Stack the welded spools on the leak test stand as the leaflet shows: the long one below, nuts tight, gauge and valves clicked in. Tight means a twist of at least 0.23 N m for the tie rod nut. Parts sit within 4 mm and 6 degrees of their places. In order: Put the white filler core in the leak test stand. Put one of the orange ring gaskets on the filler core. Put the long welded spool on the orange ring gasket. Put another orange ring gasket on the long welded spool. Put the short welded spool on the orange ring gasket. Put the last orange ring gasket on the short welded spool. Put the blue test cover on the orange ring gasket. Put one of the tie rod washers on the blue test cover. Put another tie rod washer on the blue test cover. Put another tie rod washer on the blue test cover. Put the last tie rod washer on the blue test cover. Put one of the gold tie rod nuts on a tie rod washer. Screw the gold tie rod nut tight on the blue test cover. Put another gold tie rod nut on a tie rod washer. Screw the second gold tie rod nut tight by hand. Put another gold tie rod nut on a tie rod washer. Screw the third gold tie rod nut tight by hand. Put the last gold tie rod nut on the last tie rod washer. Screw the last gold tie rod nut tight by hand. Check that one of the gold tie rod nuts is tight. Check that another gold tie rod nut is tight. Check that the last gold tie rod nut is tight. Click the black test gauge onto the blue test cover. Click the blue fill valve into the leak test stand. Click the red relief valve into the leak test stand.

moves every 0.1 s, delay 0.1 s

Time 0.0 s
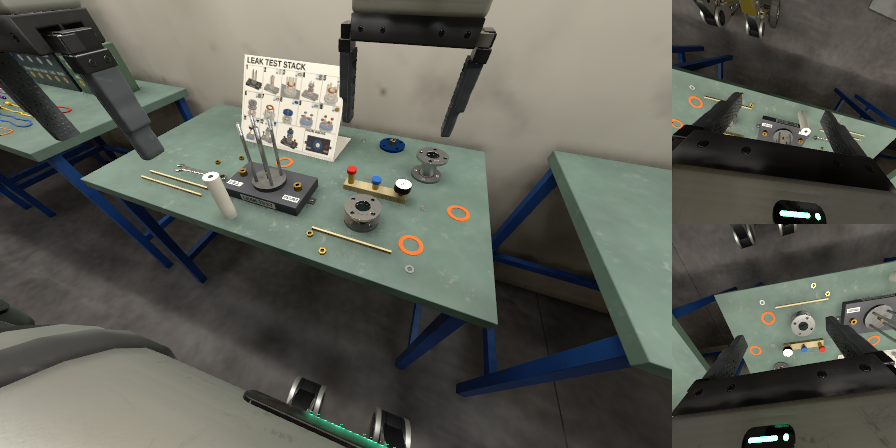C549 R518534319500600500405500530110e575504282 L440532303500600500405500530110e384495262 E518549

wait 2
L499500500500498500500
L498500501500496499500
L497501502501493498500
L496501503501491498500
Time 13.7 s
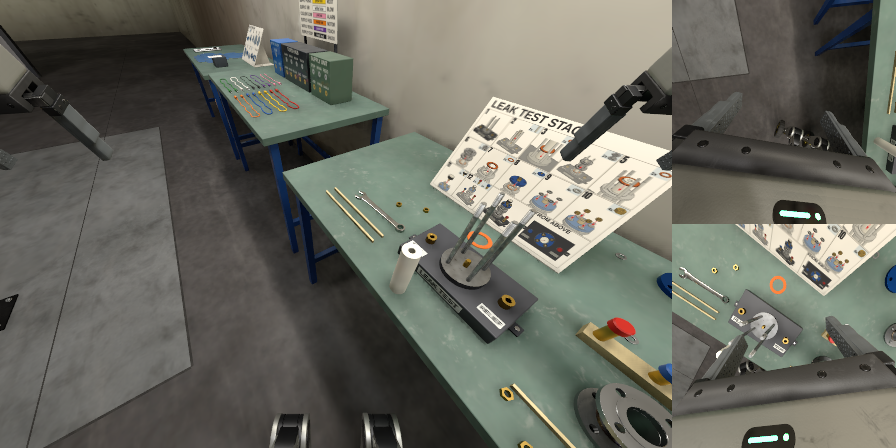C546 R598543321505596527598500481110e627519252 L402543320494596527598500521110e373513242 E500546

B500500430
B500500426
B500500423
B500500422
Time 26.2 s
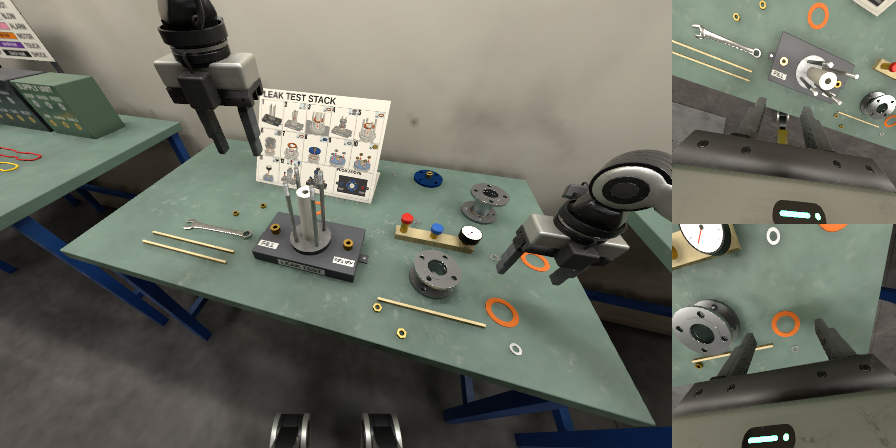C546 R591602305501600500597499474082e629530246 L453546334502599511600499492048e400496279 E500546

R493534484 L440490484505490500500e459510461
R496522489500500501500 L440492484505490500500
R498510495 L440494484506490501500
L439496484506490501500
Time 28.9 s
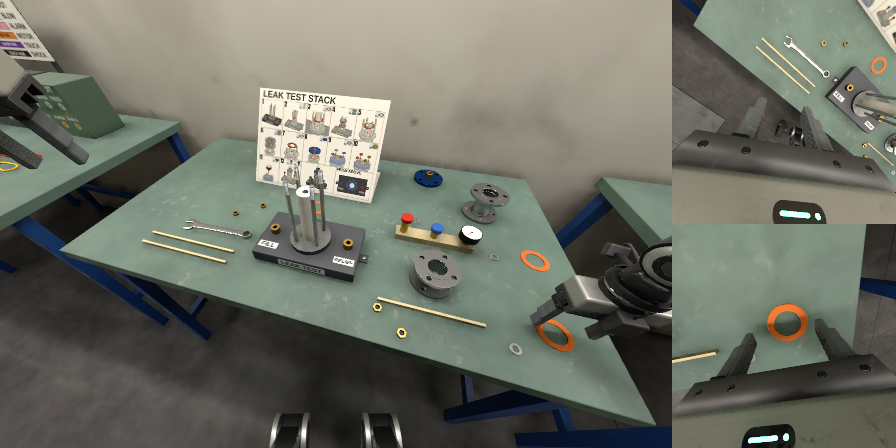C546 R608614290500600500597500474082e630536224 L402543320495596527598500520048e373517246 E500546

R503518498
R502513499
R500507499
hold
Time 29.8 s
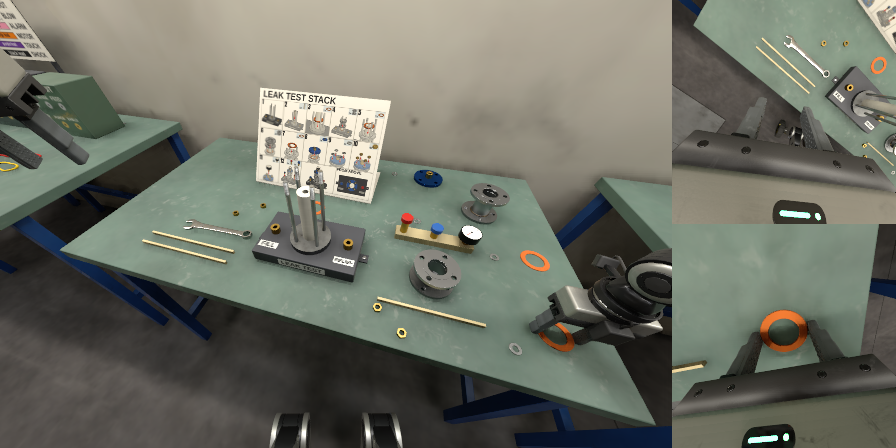C546 R610621289500600500596500474063e630535227 L402543320495596527598500520048e374517246 E500546

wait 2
R499496500
R497490501
R489480505
R479471509
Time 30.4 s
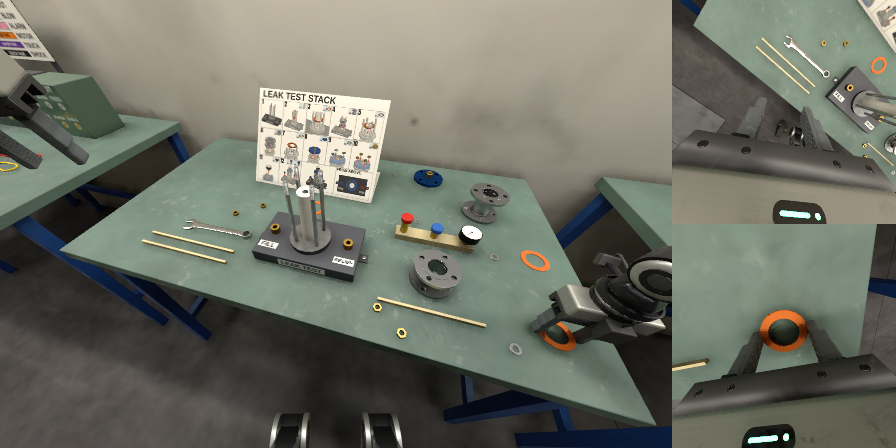C546 R608617289500600500596500473063e630535226 L402543320495596527598500520048e373517246 E500546

R467465515
R459462519
R455461520
R454460520
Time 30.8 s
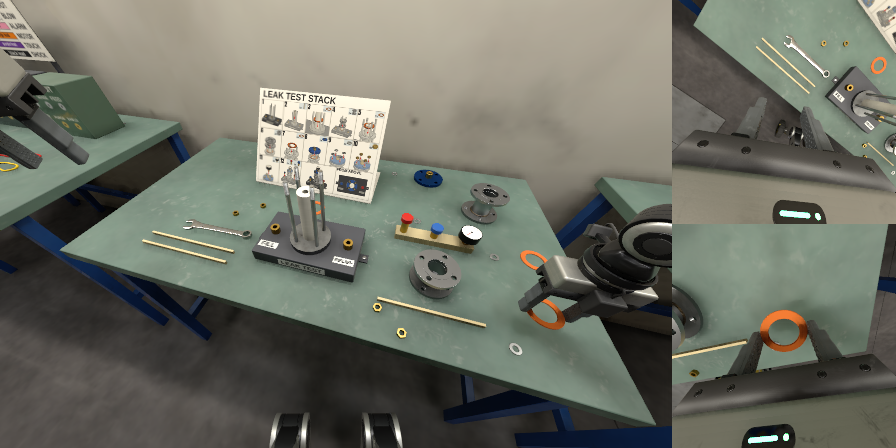C546 R593601296500600500596500474063e630532238 L402543320495596527598500520048e373517246 E500546

R455459520
R455460520
R454460520e483474548
R454460521
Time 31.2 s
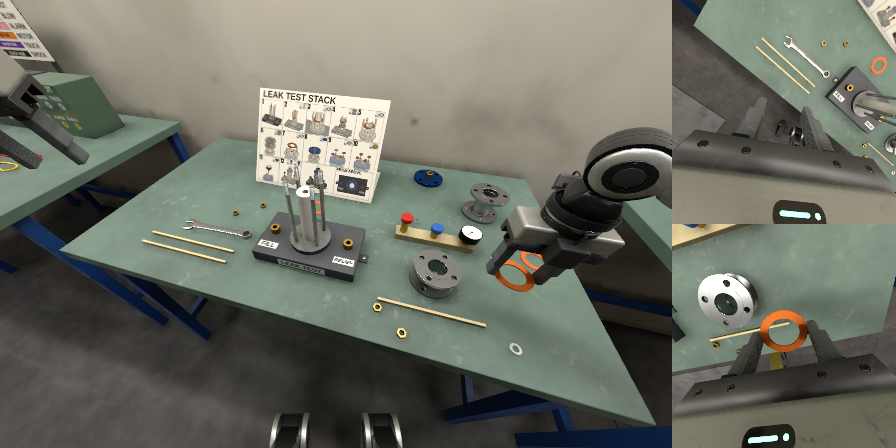C546 R572583305500600500596500474063e625523259 L402543320495596527598500520048e373517246 E500546

R454461521
R453463521
R452464522
R450466522
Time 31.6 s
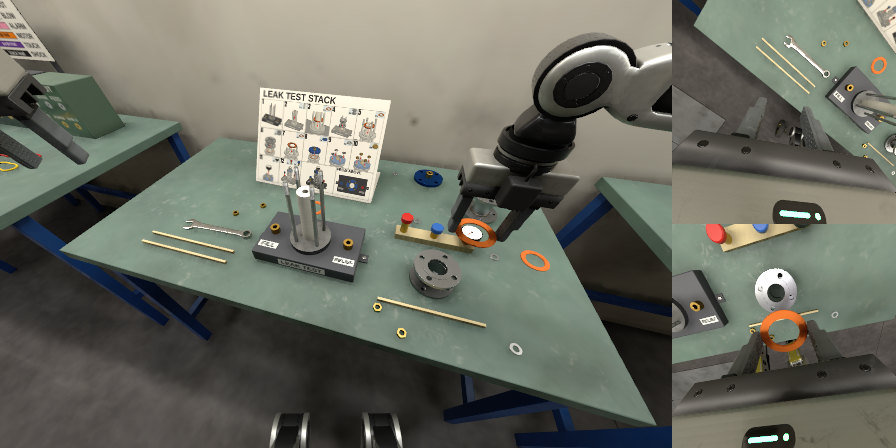C546 R554568313500600500596500474063e615515274 L402543320495596527598500520048e373517246 E500546

R449470522e456476533
R447473523e452477530
R446478525e448483528
R444484525e444489525
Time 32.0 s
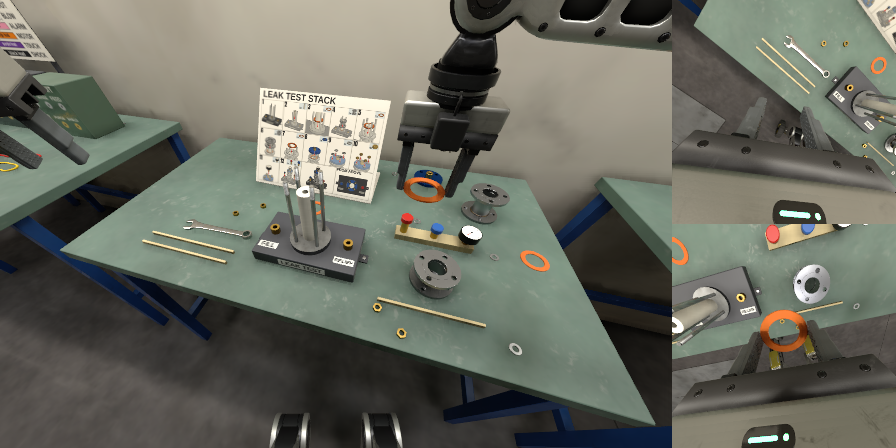C546 R531555322500600500596500473063e595505289 L402543320495596527598500520048e373517246 E500546

R443492525e442495521
R443500526e440501518
R444510526e440508515 L500499500
R447518525e441513511
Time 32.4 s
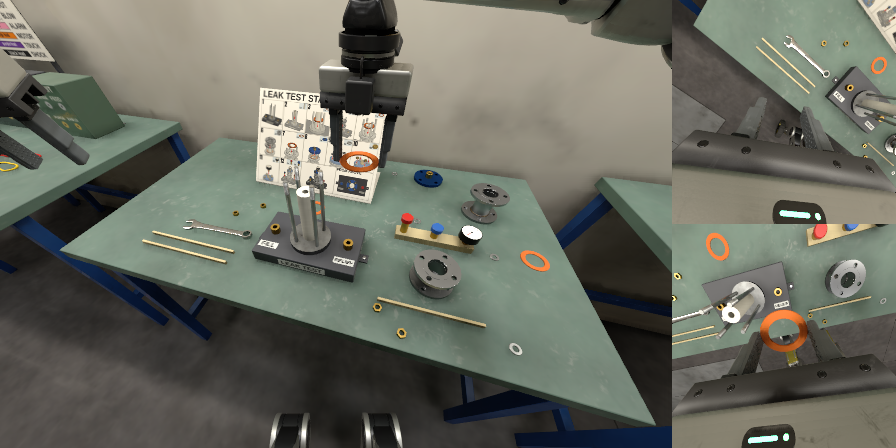C546 R506550333500600499596499474063e569502299 L402543320495596527598500520048e373517246 E500546

R455523521
R466524517
R481519511
R493512505
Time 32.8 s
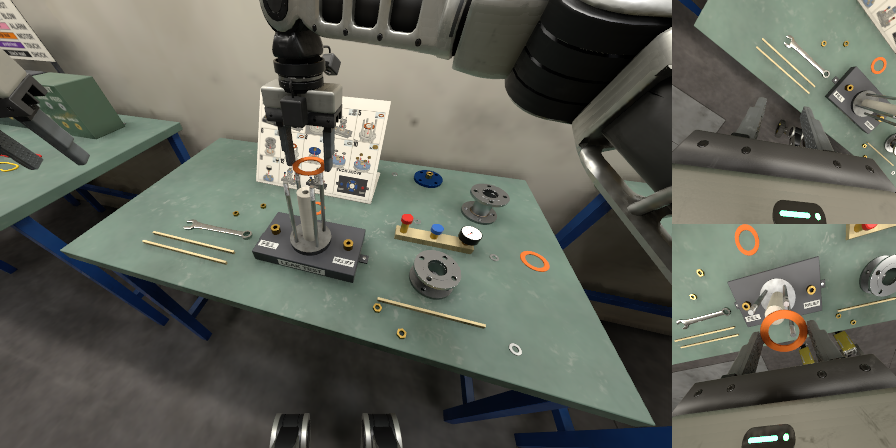C546 R486559342500600499596500474063e545509302 L402543320495596527598500520048e373517246 E500546

hold
R501502501
hold
hold
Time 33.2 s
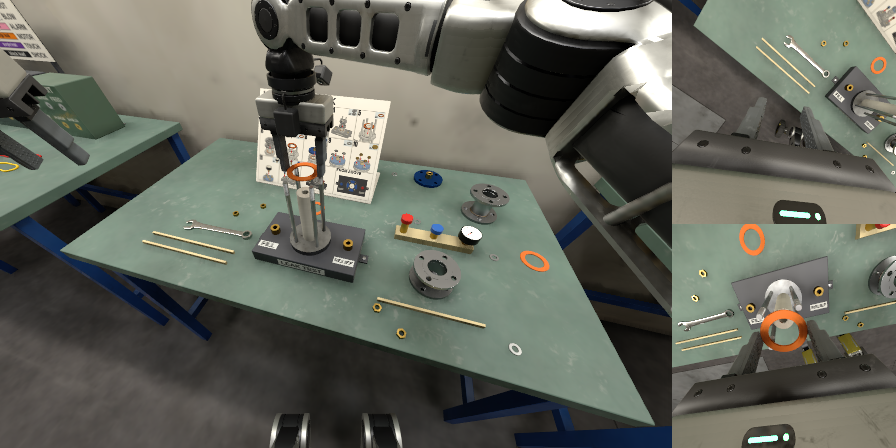C546 R484562343500600500596500474063e543511302 L402543320495596527598500520048e373517246 E500546

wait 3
R499503499
R498507499
R499509499
R500511500
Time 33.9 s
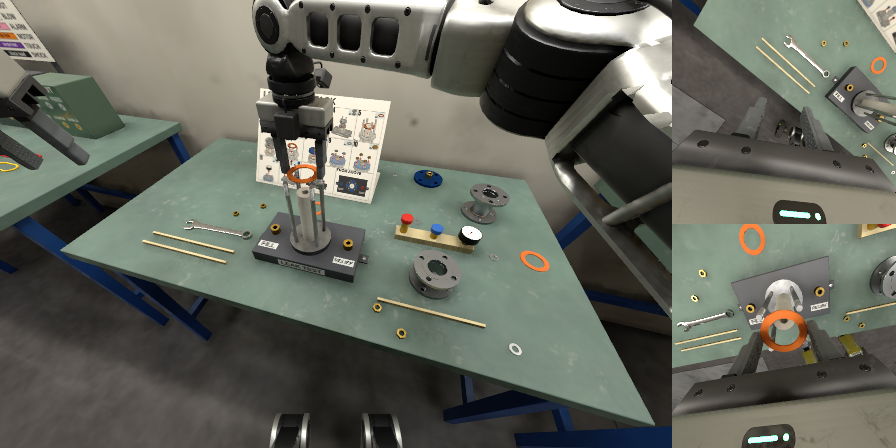C546 R483564343500600500596500474063e543512303 L402543320495596527598500520048e373517246 E500546

R500517501
R500522500
R500523500e501508502
R500522500e501506501
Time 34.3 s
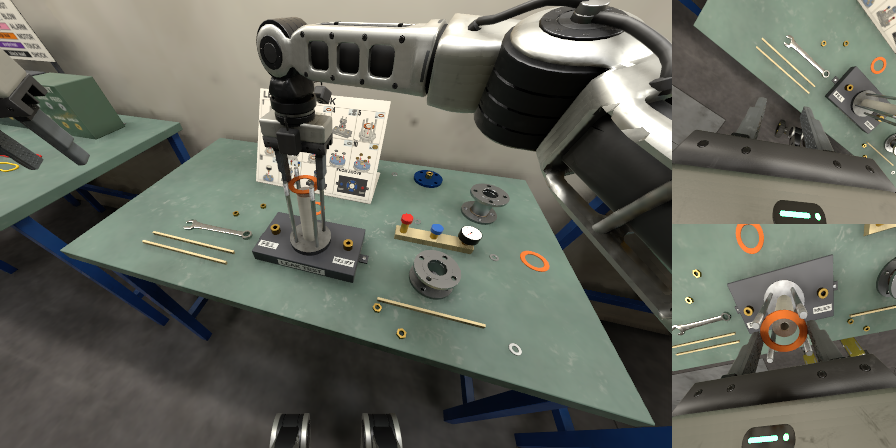C546 R483572343500600500596500474063e544516304 L402543320495596527598500520048e373517246 E500546

R500523500
R500524500
R500520500
R500514500
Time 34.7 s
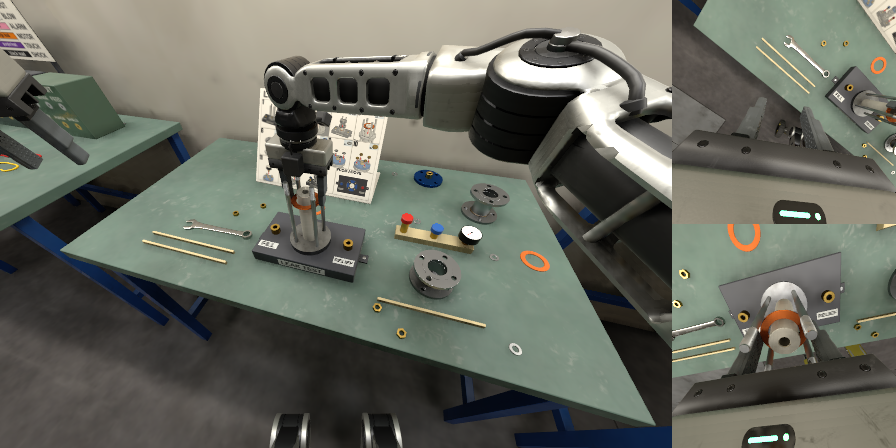C546 R483582343500600500596500474063e544520305 L402543320495596527598500520048e373517246 E500546

R500506500
R500502500
hold
hold
R500500500501500500512
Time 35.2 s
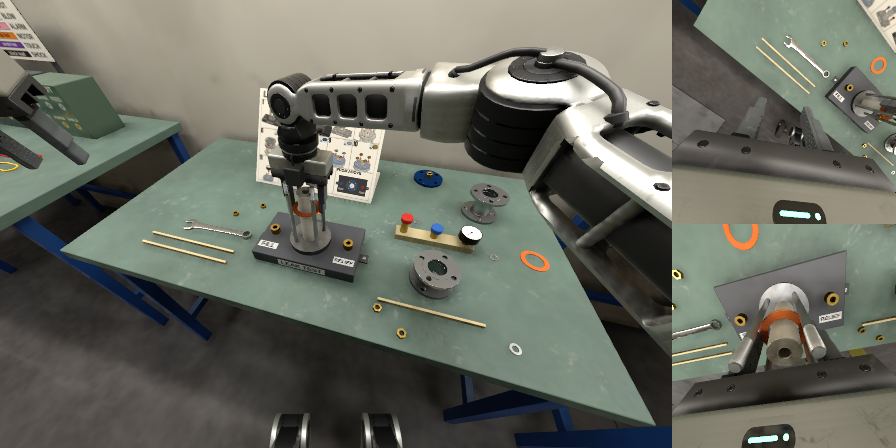C546 R483585343500600500596500474063e544521305 L402543320495596527598500520048e373517246 E500546

hold
R501499500500500500500
hold
hold
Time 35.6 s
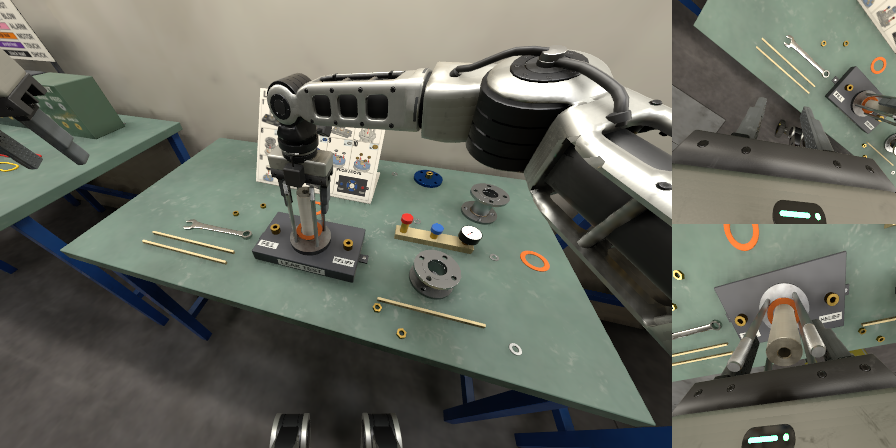C546 R483585343500600500596500474075e545521305 L402543320495596527598500520048e373517246 E500546

hold
hold
hold
hold
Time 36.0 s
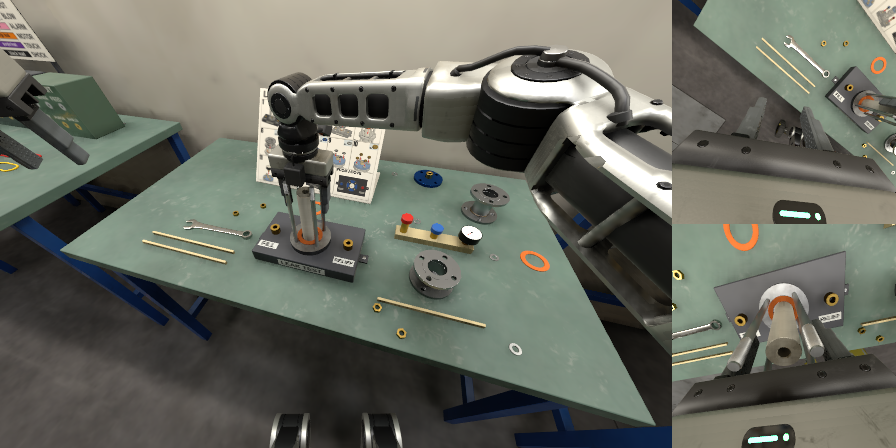C546 R483585343500600500596500474075e545521305 L402543320495596527598500520048e373517246 E500546

hold
R500493500
R499484500
R500471501
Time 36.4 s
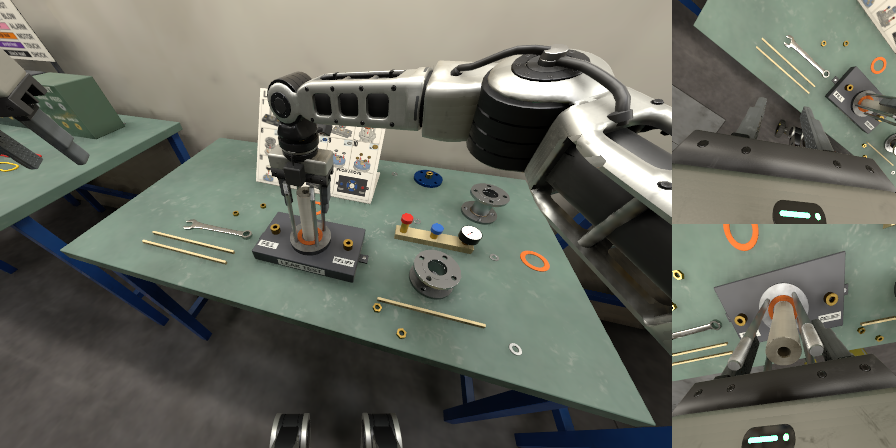C546 R483584343500600500596500474075e545521305 L402543320495596527598500520048e373517246 E500546

R500461501e497480496
R503456501e500476494
R507455502501501499500
R521457506504503498500
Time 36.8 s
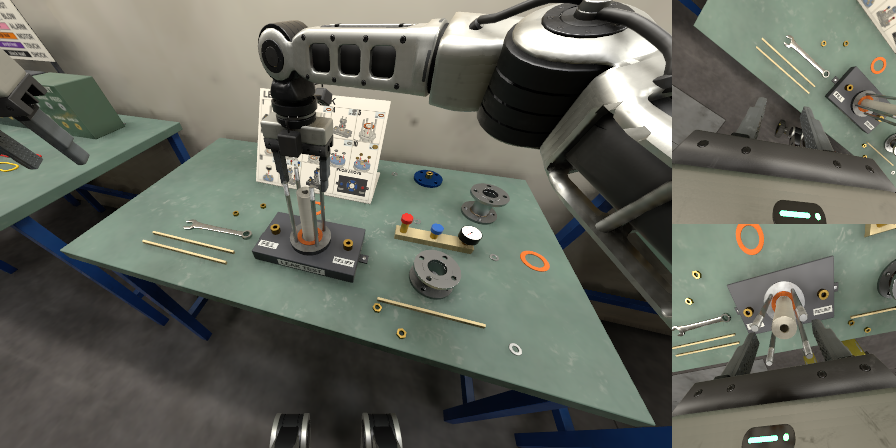C546 R484568343500600500596500474075e544513303 L402543320495596527598500520048e373517246 E500546

R536463511508505498535
R551474516511506496500e542478493
R560485518513508495500e547481491
R564495519514509494500e548488490
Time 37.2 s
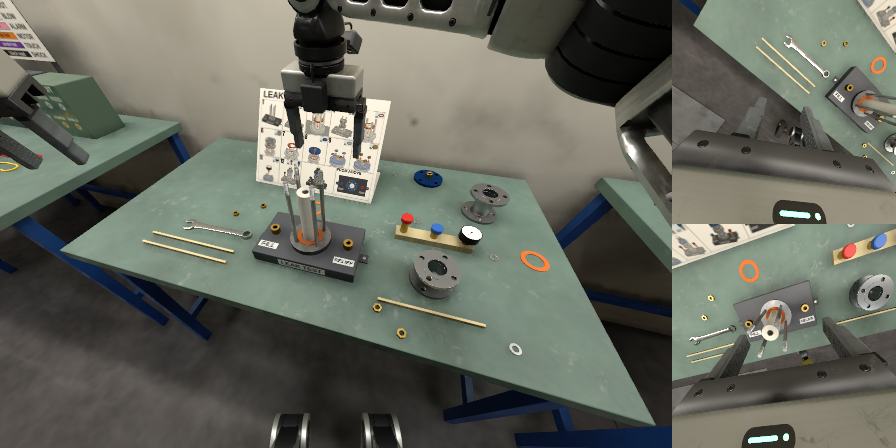C546 R499552348504599512594500467110e556503301 L402543320495596527598500520048e373517246 E500546

R565503519514509493500e546494489
R566508519514509493500e542499489
R565511519514508492500e539502488
R564515519513508492500e534504488
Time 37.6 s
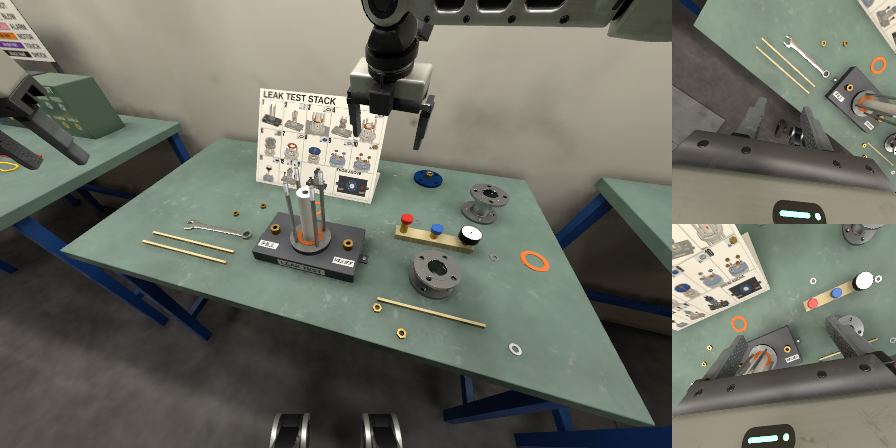C546 R527552357516593532589500454110e577500296 L402543320495596527598500520048e373517246 E500546

R564517518513509492500
R564519517513509491500
R563522517513509490500
R561524516512509490500e518512494
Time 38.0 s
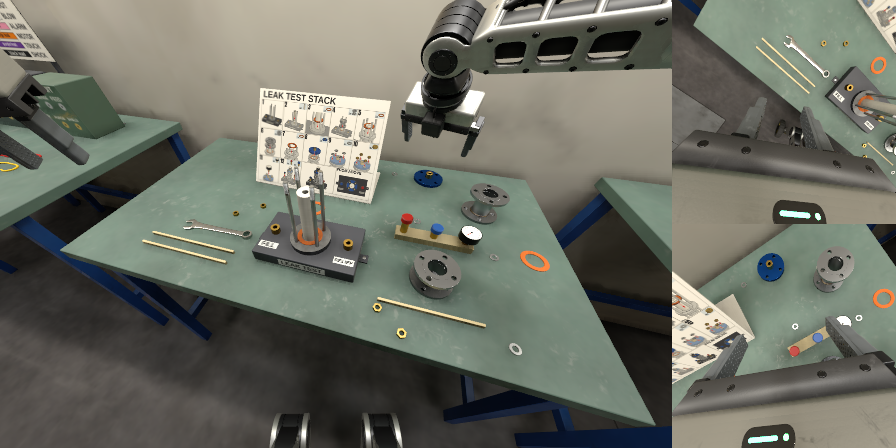C546 R556559365532582547582500443110e591503291 L402543320495596527598500520048e373517246 E500546

R560525516512509490500e517519496
R560526515512508489500e517527498
R559529515511508489500e516534499
R557532514511509489500e510535502
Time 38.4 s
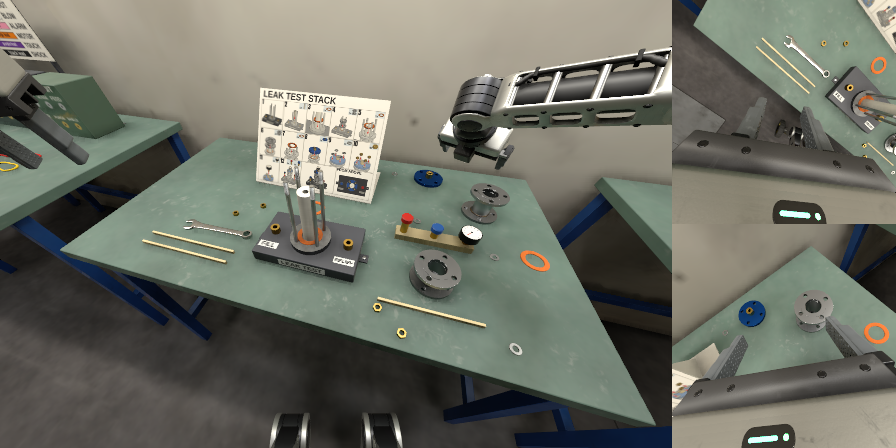C546 R583570372550566555574500433110e600512289 L402543320495596527598500520048e373517246 E500546

R554535513511509488500e504537504
R547536512510507489500e499537506
R538536509507506492500e495530506
R524527505504504495500
